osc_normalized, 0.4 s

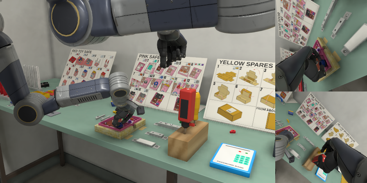R 400 -241 293, 0 0 -100, 99 17 0, 4, tips 18 33 106, 18 61 108, 6 44 74, -10 40 66, -21 39 59. L 432 -19 40, -6 47 -88, -100 1 7, 8, tips 17 -30 107, 18 -61 109, 7 -45 63, -10 -43 56, -22 -42 50. Base. Camera -281 -584 428, 80 53 -27, 55 -83 -1

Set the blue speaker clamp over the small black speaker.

[0.000, 0.000, 0.000, 0.000, 0.000, 0.000, 0.91, 0.000, 0.000, 0.000, 0.000, 0.000, 0.000, 0.000, 0.000, 0.000, 0.000, 0.000, 0.000, 0.000, 0.000, 0.000, -0.003, 0.000, -0.031, -0.005, -0.003, 0.007, 1.00, 0.000, 0.000, 0.000, 0.000, 0.000, 0.000, 0.000, 0.000, 0.000, 0.000, 0.000, 0.000, 0.000, 0.000, 0.000, 0.000, 0.000, 0.000]
